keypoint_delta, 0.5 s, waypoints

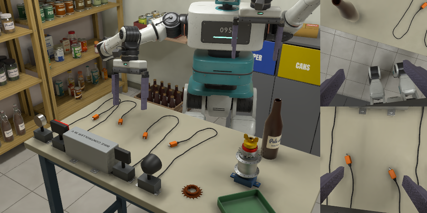R -122 640 1172, -3 95 -31, -81 16 57, 128. L 321 443 1156, 0 100 0, -99 0 16, 128. Base. Camera 735, -1 49 87, 100 1 0

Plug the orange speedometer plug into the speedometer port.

R588494452479509497447461449 L500500500 B500500500
